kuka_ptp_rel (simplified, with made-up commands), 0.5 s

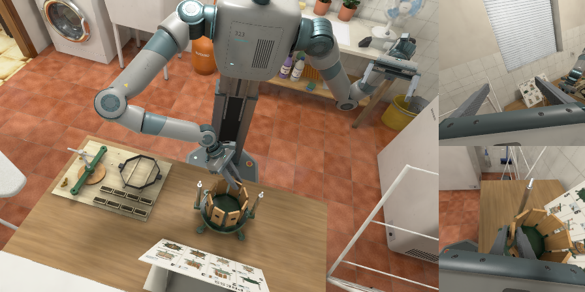R joints 68 35 -107 123 -151 45 46, 487 15 174, 29 57 -77, 89 -45 0, 26. L joints -11 37 85 143 -64 82 -16, 322 433 605, 87 -49 -7, -49 -86 -16, 128. Torso joints 881. Base. Camera 1039 -125 1148, -60 4 -80, -7 99 11

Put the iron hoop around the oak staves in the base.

R: PTP_REL {A1 1.75, A2 0.44, A3 1.79, A4 3.32, A5 2.05, A6 3.96, A7 1.68}
